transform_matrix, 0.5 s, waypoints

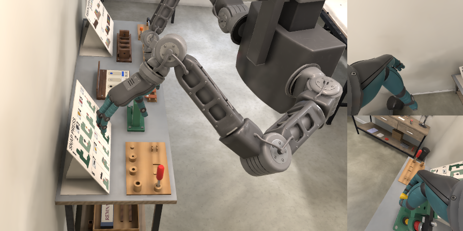R 240 -432 230, -24 -16 -96, 33 92 -24, 6, tips 16 31 124, 16 59 125, 6 45 64, -10 43 57. L 633 159 642, 0 0 -100, -100 0 0, 96, tips 15 12 123, 21 -106 124, 4 -106 125, -13 -107 122. Base. Camera 911 862 1319, -39 -65 -65, -90 42 12
right matrix: -0.914 0.325 -0.242 0.240 0.369 0.915 -0.163 -0.432 0.169 -0.238 -0.957 0.230; gripper: 0.006; thumb: 0.016 0.031 0.124; index: 0.016 0.059 0.125; middle: 0.006 0.045 0.064; ring: -0.010 0.043 0.057
left matrix: 0.000 -1.000 0.000 0.633 -1.000 0.000 0.000 0.159 0.000 0.000 -1.000 0.642; gripper: 0.096; thumb: 0.015 0.012 0.123; index: 0.021 -0.106 0.124; middle: 0.004 -0.106 0.125; ring: -0.013 -0.107 0.122
base: 0.000 0.000 0.000

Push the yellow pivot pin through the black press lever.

right matrix: -0.933 0.300 -0.197 0.249 0.336 0.923 -0.187 -0.435 0.126 -0.240 -0.963 0.228; gripper: 0.000; thumb: 0.017 0.038 0.122; index: 0.017 0.052 0.123; ring: -0.010 0.043 0.056
